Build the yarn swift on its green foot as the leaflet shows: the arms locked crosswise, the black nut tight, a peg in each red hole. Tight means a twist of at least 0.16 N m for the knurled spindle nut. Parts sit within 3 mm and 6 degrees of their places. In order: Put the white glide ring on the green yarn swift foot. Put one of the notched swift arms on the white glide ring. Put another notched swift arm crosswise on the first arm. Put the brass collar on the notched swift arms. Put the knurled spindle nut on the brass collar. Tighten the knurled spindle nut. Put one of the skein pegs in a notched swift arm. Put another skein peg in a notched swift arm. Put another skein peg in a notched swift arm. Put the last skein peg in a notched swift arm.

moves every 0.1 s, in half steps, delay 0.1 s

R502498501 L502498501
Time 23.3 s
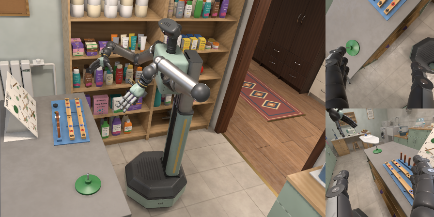C534 R425753722502516401400507499126t500425645i523574647m500574647r477574647e485771826 L485740602460591489543530585126t500576645i523426647m500426647r477426647e577689577

R502496501 L502496501
R502486501e498488499 L503486499e500486500
R503472502e500472500 L504472500e498474499
R504460500e500460500 L504460500e498462499
R504452500e498456499 L503452502e499452502
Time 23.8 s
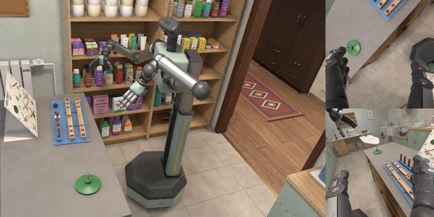C534 R425749723502516401400507499126t500425645i523574647m500574647r477574647e484768826 L485736602460591489543530585126t500576645i523426647m500426647r477426647e577686578

R502446501e494454498 L502446501e500448504
R502450501e496456500 L502452501e499452502
R502456501e498458499 L502456501e499456502
R502456501e498460499 L502456501e498458499
R502460501e498460499 L503460502e498460499
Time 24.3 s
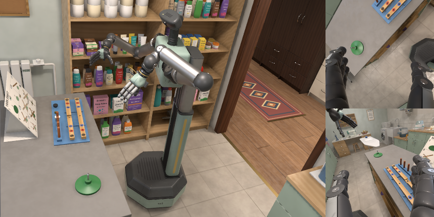C534 R425736722502516401400507499126t500425645i523574647m500574647r477574647e484756826 L485722602460591489543530585126t500576645i523426647m500426647r477426647e578673578

R504462500e500462500 L503462502e498462499
R504462500e500462500 L503462499e498462499
R502460501e498460499 L503460499e498460499
R502456501e498458499 L503458502e498458499
R502456501e498458499 L503458502e498456499
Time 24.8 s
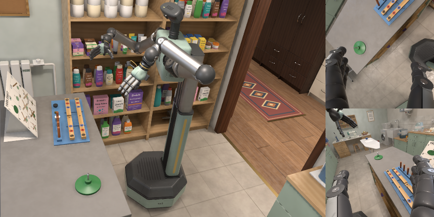C534 R425725722502516401400507499126t500425645i523574647m500574647r477574647e484745826 L485712602460591489543530585126t500576645i523426647m500426647r477426647e577663578

R503456502e498458499 L503456502e498456499
R503458502e500458500 L502458501e498458499
R502466501e503462499 L502466501e497464498
R502478501e503468499 L503476499e496474495
R503490499
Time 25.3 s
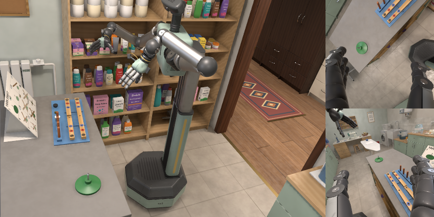C534 R425715722502516401400507499126t500425645i523574647m500574647r477574647e484734826 L485702602460591489544529585126t500576645i523426647m500426647r477426647e577652578

hold
L503498502
hold
hold
hold
B502503506
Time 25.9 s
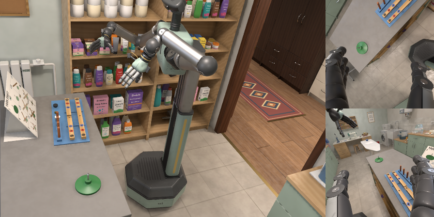C534 R425715722502516401400507499126t500425645i523574647m500574647r477574647e485732826 L485701602460591489544530585126t500576645i523426647m500426647r477426647e577650577

B505508516
B508514528
B511521538
B514526548
B517531558
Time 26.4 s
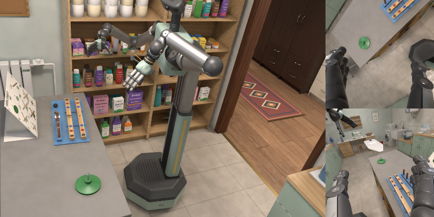C534 R423715707510516402401507491126t500425645i523574647m500574647r477574647e474732814 L491701592461591485537530588126t500576645i523426647m500426647r477426647e586650573

B518534564
B519538571
B520540576
B521542578
B521541577
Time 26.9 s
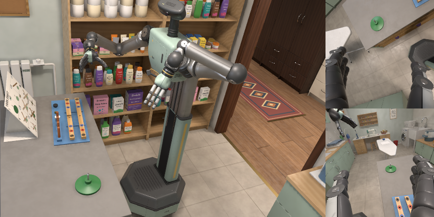C534 R424715653534516407406507467126t500425645i523574647m500574647r477574647e447732770 L520701559466591476514530594126t500576645i523426647m500426647r477426647e616650565

B521542579
B521540576
B519537570
B518534564
B516530556
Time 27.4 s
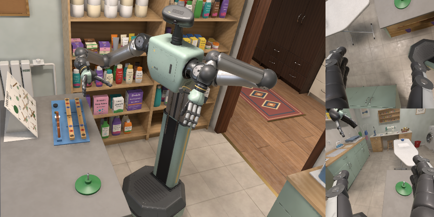C534 R445715589561516422421507439126t500425645i523574647m500574647r477574647e430732704 L565701529474591467484529594126t500576645i523426647m500426647r477426647e656650565

B513525548
B511520539
B508513526
B504508515
hold
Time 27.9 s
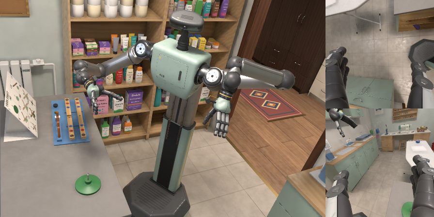C534 R461714563571517432430507429126t500425645i523574647m500574647r477574647e430732679 L588701520479591464471529591126t500576645i523426647m500426647r477426647e671650568

hold
hold
hold
hold
hold
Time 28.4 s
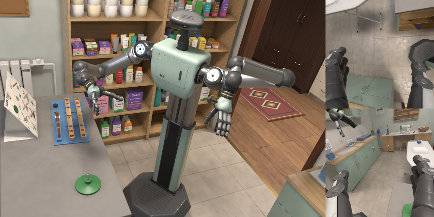C534 R462714563572516432431507428126t500425645i523574647m500574647r477574647e430732678 L589701521480591464470530591126t500576645i523426647m500426647r477426647e672650569

hold
hold
R499498506
hold
R500498502 E496501
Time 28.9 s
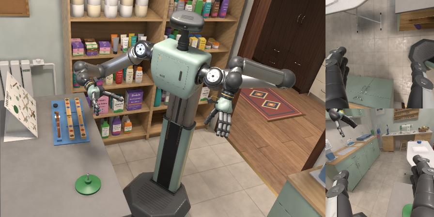C534 R462714562572516432431507428126t500425645i523574647m500574647r477574647e430732678 L589701520480591464470530591126t500576645i523426647m500426647r477426647e672650569

E478505
E450511
E417519
E387526
E364531
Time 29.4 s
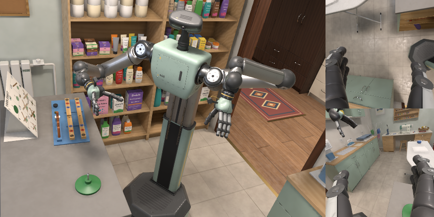C534 R462714562572516432431507428126t500425645i523574647m500574647r477574647e430732677 L589701520480591464470530591126t500576645i523426647m500426647r477426647e672650569

E352533
E350534
E360532
E381527
E410520
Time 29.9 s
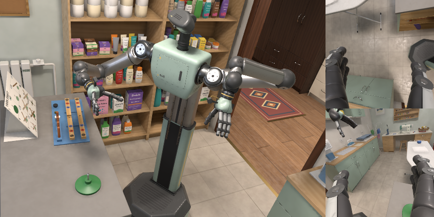C534 R462714562572516432431507428126t500425645i523574647m500574647r477574647e430732677 L589701520480591464470530591126t500576645i523426647m500426647r477426647e672650569

E446512
hold
R502500502
hold
hold
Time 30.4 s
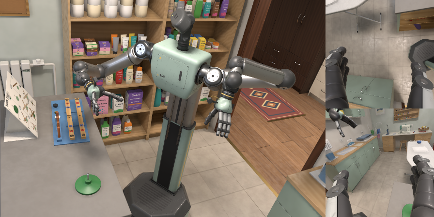C534 R462714562572516432431507428126t500425645i523574647m500574647r477574647e430732677 L589701520480591464470530591126t500576645i523426647m500426647r477426647e672650569

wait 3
Ri500504498r500504498
Ri500513494r500513494
Ri500518490r500518490
Ri500523485r500523485
Ri500516489r500516489
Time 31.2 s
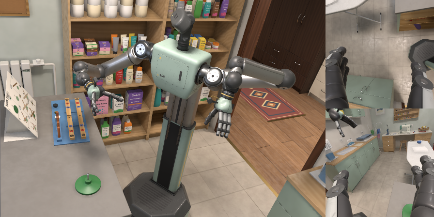C534 R462715562572516432431507428126t500425645i523588640m500574647r477588640e430732677 L589701520480591464470530591126t500576645i523426647m500426647r477426647e672650569

Ri500511492r500511492
hold
hold
R489506513500506504500t500501500i500501499m500499500r500501499
R473516525497514508500t500505500m500495500
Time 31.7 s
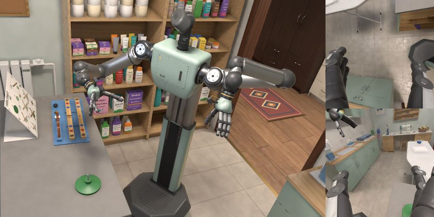C534 R462715562571516432430507429126t500424645i523602630m500574647r477602630e430732678 L589701520480591464470530591126t500576645i523426647m500426647r477426647e672650569

R453530541497522514500t500508500m500492500
R436542556496528518500t500510500m500490500
R423550566494534519500t500510500m500490500
R416556574492538521500t500509500m500490500
R418556576491536525500t500507499m500490499
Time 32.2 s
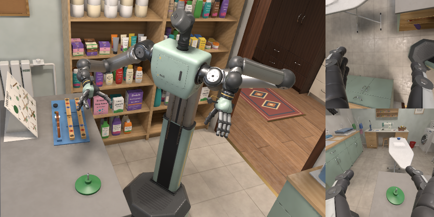C534 R445726575549522416415493448106t500437646i523602629m500560647r477602629e437732699 L589701521480591464470530591126t500576645i523426647m500426647r477426647e672650569

R419556580491536527500t500506499m500489499
R421556584491538531500t500506500m500489500
R422554586492540535500t500507500m500489497
R426550589496540542500t500508500m500489492
R432548591501542544500t500509500m500489488
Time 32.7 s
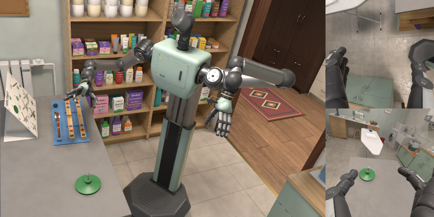C534 R422741597510523403409464482080t500446645i523603629m500543645r477603629e461737721 L589701520480591464470529591126t500576645i523426647m500426647r477426647e672650569

R438546590507544545500t500509498m500490488
R442542588513544546500t500509494m500496493
R451536581520542542500t500509492m500497496
R454536578524542539500t500509489
R458534574528542535500t500507490
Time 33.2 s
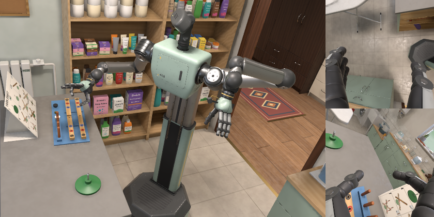C534 R405752621462528412430429507054t500459639i523603629m500532631r477603629e489740730 L589701521480591464470530591126t500576645i523426647m500426647r477426647e672650569

R458534572535542530500t500503494
R461532566538540522500t500502496
R461534566542540517500t500502498
R461534562543538509500t500500502m500498499r500500501
R461538560544538503500t500502502i500496503m500494498r500496503
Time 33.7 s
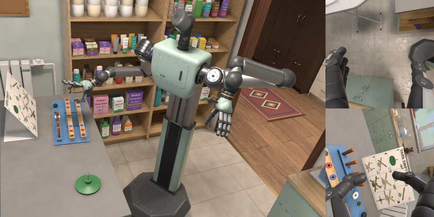C534 R393762641427541446451413500047t500466629i523603629m500531631r477603629e506744726 L589701521480591464470530591126t500576645i523426647m500426647r477426647e672650569

R460540556541538494500t500501499i500501500m500501500r500499500
R458544554540538484500i500501499m500502501r500501499
R457548548533536473500m500503501r500504496
R453554541526536467500
R452558537518536460500r500504496e420542417
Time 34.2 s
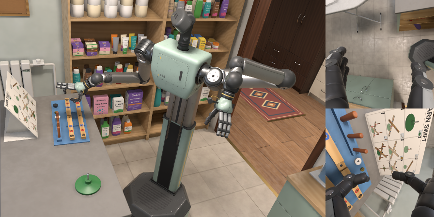C534 R380776658425566494434425489045t500467629i523602629m500531631r477599632e495754713 L589701520480591464470530591126t500576645i523426647m500426647r477426647e672650569

R450564533511538455500r500504496e424552379
R453570523501536452500r500504496e424544361
R456574515493532449500e415520370
R454580513485530448500
R457580511483528452500
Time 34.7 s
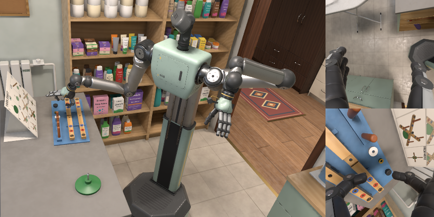C534 R369794664459591512410458511045t500467629i523603629m500531631r477598633e479763685 L589701520480591464470530591126t500576645i523426647m500426647r477426647e672650569

R461582508481524454500r500504496
R465574504482520460500
R478554502487514472500
R486536502492508481500r500504496
R496516502497504492500
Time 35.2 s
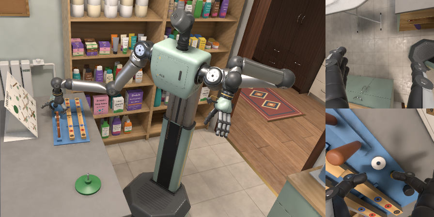C534 R360815666498600501405498532045t500467629i523603629m500531631r477598633e452752669 L589701521480591464470530591126t500576645i523426647m500426647r477426647e672650569

R500502502
hold
Rr500504496
hold
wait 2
Rr500504496
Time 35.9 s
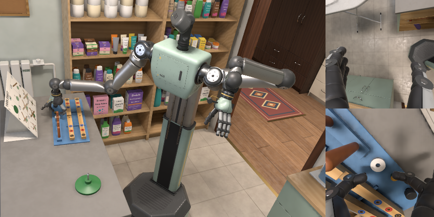C534 R360815666498600501405498533045t500467629i523603629m500531631r477598633e451752669 L589701520480591464470530591126t500576645i523426647m500426647r477426647e672650569

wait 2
R504510498
R502526496
R503536494r500504496
R502536496
R502530498
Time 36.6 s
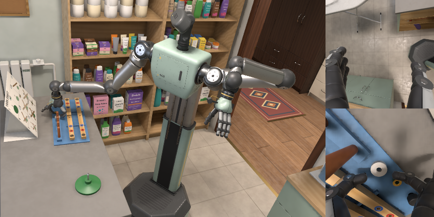C534 R360820665498600501405498532045t500467629i523603629m500531631r477597634e451752669 L589701521480591464470530591126t500576645i523426647m500426647r477426647e672650569

R500522500
Rr500504497
R502502502
hold
Rr500504496
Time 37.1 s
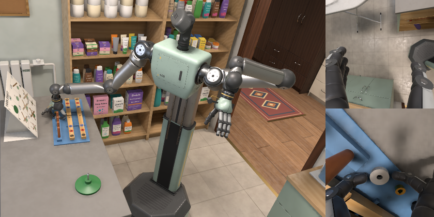C534 R360825664498600501405498533045t500467628i523603629m500530630r477598633e450751669 L589701521480591464470530591126t500576645i523426647m500426647r477426647e672650569

Rt500504500m500499500
Rt500507500m500495500
hold
Rm500495500
Rm500495500
Rt500502501
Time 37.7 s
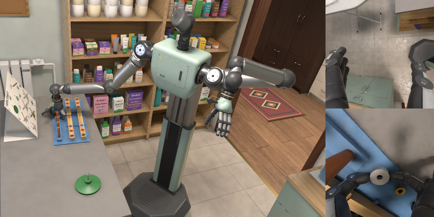C534 R360825664498600501405498533034t500473628i523603629m500526630r477598633e450751669 L589701520480591464470530591126t500576645i523426647m500426647r477426647e672650569

Rt500502501m500495501
Rt500499500i500499501m500499499
Rt500501499i500497503m500496498r500502499
Ri500494505m500495497r500497502
Rt500503499i500494505m500494498r500494504
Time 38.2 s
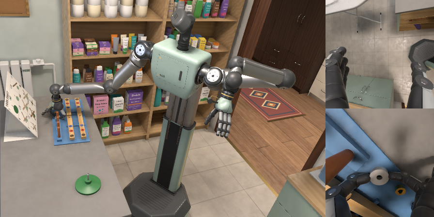C534 R360825664498600501405498533031t500474628i523601630m500523630r477599633e450751669 L589701520480591464470530591126t500576645i523426647m500426647r477426647e672650569

R502496502i500494505r500494505
R502490504t500504500i500494505r500493504
R500484504i500493505m500495499r500493504
R500480502t500504499i500493504r500496503
R502478500t500504499i500493504m500494499
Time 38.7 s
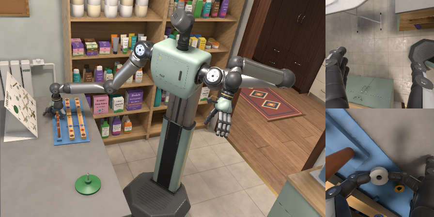C534 R360823665498600501405498533030t500474628i523591638m500522630r477586642e450752669 L589701521480591464470530591126t500576645i523426647m500426647r477426647e672650569

R502476500i500493504m500493498r500503498
R502480500t500504499i500493504
R502482500i500493504
Ri500494503r500499500
hold
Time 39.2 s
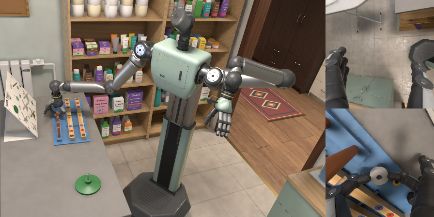C534 R360818665498600501405498533029t500475629i523581644m500521630r477588640e451752669 L589701520480591464470530591126t500576645i523426647m500426647r477426647e672650569

Rr500497501
Rr500495503
R502494502i500499500r500494503
R502478502
R504456498500500502500
R505426494499498508500r500497501
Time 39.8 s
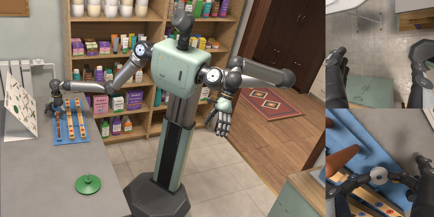C534 R360815665498600501405498533029t500475629i523577645m500521630r477581644e451752668 L589701521480591464470530591126t500576645i523426647m500426647r477426647e672650569

R509402489499496514500
R519386476497494524500
R528380463498492534500
R540384448497490544500e576534466
R547394435495486550500e588532467
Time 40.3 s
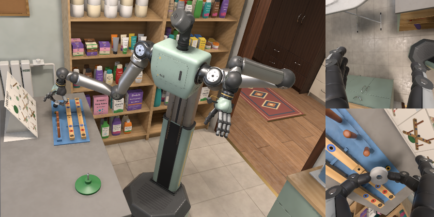C534 R364787658476597499407477527029t500475629i523577645m500521630r477578645e462758664 L589701521480591464470530591126t500576645i523426647m500426647r477426647e672650569

R555410421491484549500e599530476
R558426412489480545500
R561442404488478535500
R564454394489476525500
R564468390491474513500
